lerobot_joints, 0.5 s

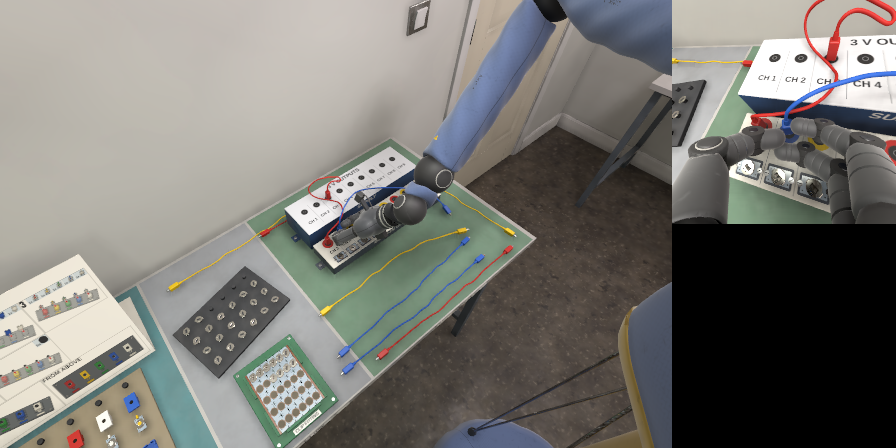R joints 68 74 -122 117 6 -52 -145, 638 -505 62, 66 -18 -73, -47 -85 -23, 0, tips 0 -10 159, 15 17 163, -15 -1 157. Torso joints 896. Base. Camera 494 119 921, 15 -60 -79, -98 -20 -4
{"j1.pos": 67.8, "j2.pos": 73.5, "j3.pos": -121.5, "j4.pos": 116.8, "j5.pos": 5.5, "j6.pos": -51.8, "j7.pos": -145.1, "grip.pos": 0, "thumb_x.pos": 0.0, "thumb_y.pos": -10.2, "thumb_z.pos": 159.3, "index_x.pos": 15.2, "index_y.pos": 17.0, "index_z.pos": 163.2, "middle_x.pos": -15.2, "middle_y.pos": -0.5, "middle_z.pos": 156.7, "t1.pos": 896.1, "forward.pos": 0.0, "left.pos": 0.0, "turn_left.pos": 0.0}

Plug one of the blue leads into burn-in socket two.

{"j1.pos": 67.5, "j2.pos": 73.1, "j3.pos": -121.6, "j4.pos": 116.3, "j5.pos": 6.0, "j6.pos": -51.7, "j7.pos": -145.2, "grip.pos": 0, "thumb_x.pos": 0.0, "thumb_y.pos": 10.7, "thumb_z.pos": 142.9, "index_x.pos": 15.2, "index_y.pos": -8.8, "index_z.pos": 148.3, "middle_x.pos": -15.2, "middle_y.pos": -9.2, "middle_z.pos": 150.3, "t1.pos": 895.9, "forward.pos": 0.0, "left.pos": 0.0, "turn_left.pos": 0.0}
